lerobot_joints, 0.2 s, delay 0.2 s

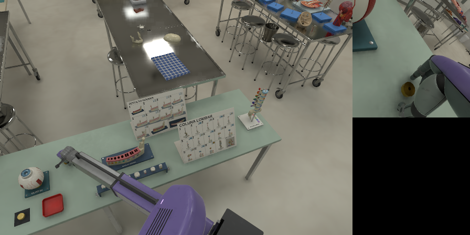R joints -3 80 297 -4 -43 6, 925 52 15, -1 0 -100, 100 -3 -1, 31, tips 15 13 122, 15 82 123, 7 36 87, -8 31 78, -18 32 70. Torso joints 606. Base. Camera -83 264 1390, 35 -54 -76, -82 -58 3
{"j1.pos": -2.9, "j2.pos": 79.7, "j3.pos": 296.6, "j4.pos": -3.8, "j5.pos": -43.1, "j6.pos": 6.5, "grip.pos": 33, "thumb_x.pos": 14.7, "thumb_y.pos": 12.9, "thumb_z.pos": 122.3, "index_x.pos": 14.7, "index_y.pos": 81.7, "index_z.pos": 123.0, "middle_x.pos": 6.6, "middle_y.pos": 36.3, "middle_z.pos": 87.0, "ring_x.pos": -8.3, "ring_y.pos": 31.1, "ring_z.pos": 78.2, "little_x.pos": -18.0, "little_y.pos": 32.4, "little_z.pos": 70.0, "t1.pos": 606.4, "forward.pos": 0.0, "left.pos": 0.0, "turn_left.pos": 0.0}

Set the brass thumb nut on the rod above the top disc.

{"j1.pos": -2.9, "j2.pos": 79.7, "j3.pos": 295.7, "j4.pos": -3.9, "j5.pos": -43.0, "j6.pos": 6.5, "grip.pos": 27, "thumb_x.pos": 14.7, "thumb_y.pos": 16.3, "thumb_z.pos": 122.3, "index_x.pos": 15.0, "index_y.pos": 74.5, "index_z.pos": 123.0, "middle_x.pos": 6.6, "middle_y.pos": 36.4, "middle_z.pos": 87.2, "ring_x.pos": -8.2, "ring_y.pos": 30.7, "ring_z.pos": 77.8, "little_x.pos": -17.7, "little_y.pos": 32.7, "little_z.pos": 70.6, "t1.pos": 606.4, "forward.pos": 0.2, "left.pos": 0.1, "turn_left.pos": 0.0}
